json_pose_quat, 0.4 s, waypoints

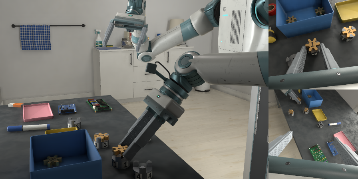R 561 -72 262, 37 66 -66, 92 -37 13, 128. L 605 413 41, 65 7 -75, 9 -100 -1, 43. Camera 685 1033 345, -15 -96 -23, -99 16 0
{"right": {"position": [0.561, -0.072, 0.262], "rotation": [0.177, -0.740, -0.530, -0.374], "gripper": 0.128}, "left": {"position": [0.605, 0.413, 0.041], "rotation": [0.021, -0.935, -0.042, -0.351], "gripper": 0.043}}

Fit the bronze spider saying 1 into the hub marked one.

{"right": {"position": [0.560, -0.072, 0.262]}, "left": {"position": [0.605, 0.413, 0.029], "gripper": 0.037}}
